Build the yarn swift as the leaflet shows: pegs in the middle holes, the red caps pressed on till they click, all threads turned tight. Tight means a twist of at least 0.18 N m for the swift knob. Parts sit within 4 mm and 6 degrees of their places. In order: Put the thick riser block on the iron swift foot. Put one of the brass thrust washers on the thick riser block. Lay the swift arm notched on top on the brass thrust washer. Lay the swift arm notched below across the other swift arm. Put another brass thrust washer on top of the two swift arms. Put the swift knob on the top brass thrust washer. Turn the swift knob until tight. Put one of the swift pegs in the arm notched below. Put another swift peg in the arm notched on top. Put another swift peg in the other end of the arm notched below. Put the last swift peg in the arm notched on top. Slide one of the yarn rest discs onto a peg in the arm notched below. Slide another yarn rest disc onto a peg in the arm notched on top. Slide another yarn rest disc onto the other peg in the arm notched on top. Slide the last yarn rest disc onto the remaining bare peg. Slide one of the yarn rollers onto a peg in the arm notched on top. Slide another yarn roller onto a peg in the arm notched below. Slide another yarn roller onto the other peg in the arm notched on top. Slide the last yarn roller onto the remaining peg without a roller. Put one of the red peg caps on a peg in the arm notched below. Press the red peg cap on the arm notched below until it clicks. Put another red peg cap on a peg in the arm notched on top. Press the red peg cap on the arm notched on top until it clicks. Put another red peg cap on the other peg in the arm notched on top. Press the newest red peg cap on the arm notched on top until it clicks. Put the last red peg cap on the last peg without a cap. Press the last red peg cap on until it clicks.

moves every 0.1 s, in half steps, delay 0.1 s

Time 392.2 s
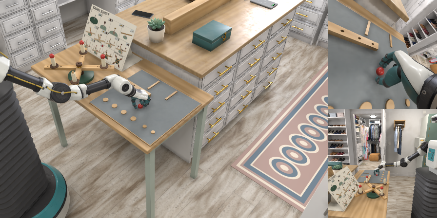C543 R476816592500600500587500549039t515520625i524574625m506574625r490540566l479539560e384752543

Rt500507500m500495500
Rt500507499i500496500m500495500
Rt500507499i500496500m500495500
Rt500506499i500496500m500495500
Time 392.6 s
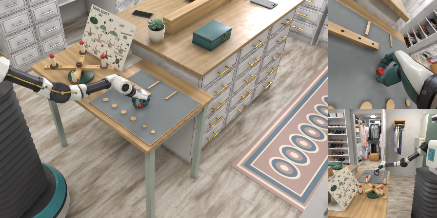C543 R475816592500600500587500549029t515525625i524569625m506568625r490540566l479539560e384752543

Rt500502500i500496500m500497500
Rt500500499i500495500m500500499
Rt500501500i499500500m500499499
Rt501508498i499498499m500496498r500500499l500500499
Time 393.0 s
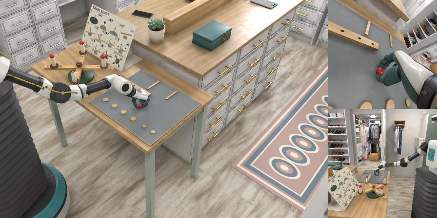C543 R476816592500600500587500549023t515526624i524564626m506565625r490540566l479539560e384752543

Rt501515497i499496499m500492498r500500497l501500497
Rt502519495i499492498m500491497
Rr500500497l501501497
Rm499491497r500500497l501501497
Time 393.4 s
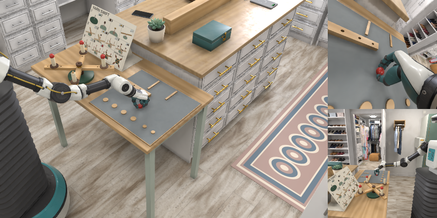C543 R475816592500600500587500549021t515528624i524564625m506564625r490540564l479539557e384752543

hold
Rr500500497l500500498
Rr500500497l500500498
R498494498
R498482498t501518495i499492497r500501497l500501498
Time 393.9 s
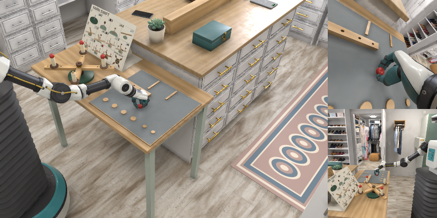C543 R475816592500600500587500549020t515528624i524564625m505563625r490540560l479540554e384752543

R496466500
R486448503500496500500
R472442506500492500500t501517495r500501499l500501499
R445442516500482500500
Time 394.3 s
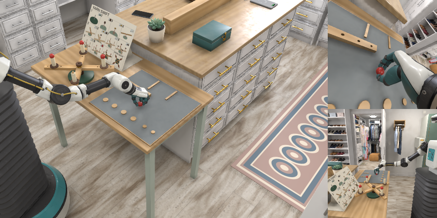C543 R475811592500600500587500549020t515528624i524564625m505563625r490541557l479541552e384753539

R418452526500472500500
R402458531500468500500r499501499
R400460534500466502500
R400462534500466502500
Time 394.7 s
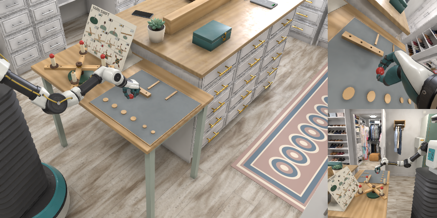C543 R461801597501600500578499563020t515528624i524564625m505563625r490542556l478541551e382757527

R400462536500466502500
R400462536500466502500
R400460536500466502500
R400460534500466502500
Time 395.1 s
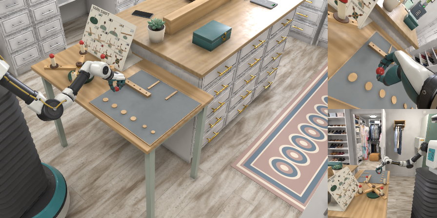C543 R441794604501600500561499579020t515528624i524564625m505563625r490542556l478542551e378760521

R402462533500466500500
R402462535500466500500
R400462536500466502500
R400460536500466502500
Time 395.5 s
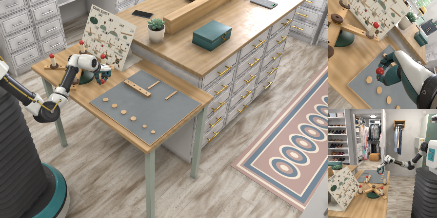C543 R421786610501600501540499592020t515528624i524564625m505563625r490542556l478542551e373764522

R402460535500466500500
R404462535500468500500t500517495r500501500
R408464533498468500500
R418466530498472502500
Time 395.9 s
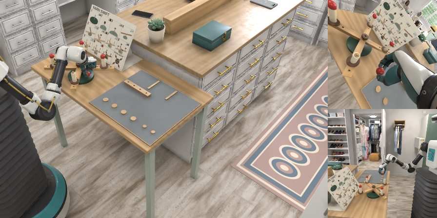C543 R401779617501600501518499598020t515528624i524564625m505563625r490542556l478542551e365769532

R430470525500476502500
R441474520500480500500
R453480516500484500500
R463484513500488500500
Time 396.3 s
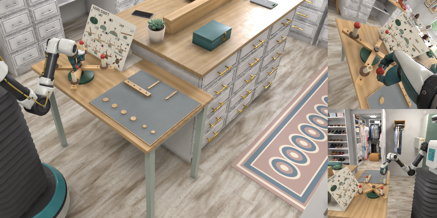C543 R386773622501600501500499600020t514528624i524564625m505563625r490543556l478542551e355772544

R473488508500492500500
R484492505
R492496501498498502500
hold
